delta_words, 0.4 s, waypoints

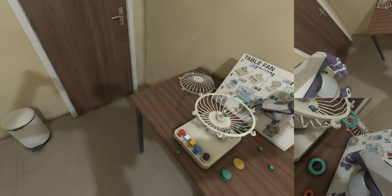R 546 556 428, 0 100 0, -53 0 85, 63, tips 15 8 124, 24 86 125, 6 86 125, -10 40 66, -22 39 59. L -403 212 223, 1 100 0, -18 0 -98, 26, tips 15 -26 124, 24 -67 126, 6 -67 125, -10 -40 66, -22 -39 59. Base. Head 10 44. Camera 638, 0 69 72, 100 0 0

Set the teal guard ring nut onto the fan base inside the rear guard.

R left 60 down 26 near 6 tipaway 0 open 1t500500500i500500500m500500500r500500500l500500500 L right 0 open 1t500500500m500500500r500500500l500500500 B500500500
